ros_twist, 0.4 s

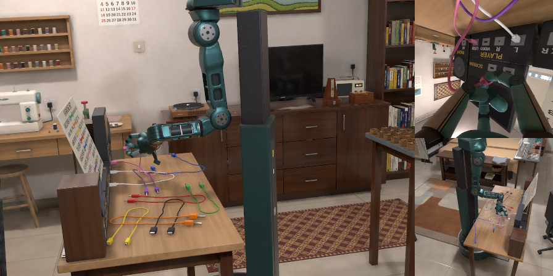R 464 -42 131, 90 -32 -29, 41 84 36, 21, tips 0 30 105, 11 6 149, -12 7 149. Base. Camera -365 1795 628, 24 -94 -23, -97 -24 -5

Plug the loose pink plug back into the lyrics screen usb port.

twist: {linear: {x: 0.053, y: -0.046, z: 0.020}, angular: {x: -0.64, y: -0.24, z: 0.21}}
gripper: {position: 0.006}
thumb: {thumb_x: 0.000, thumb_y: 0.000, thumb_z: 0.000}
index: {index_x: 0.000, index_y: 0.000, index_z: 0.000}
middle: {middle_x: 0.000, middle_y: 0.000, middle_z: 0.000}
cmd_vel: {linear: {x: 0.000, y: 0.000}, angular: {z: 0.000}}
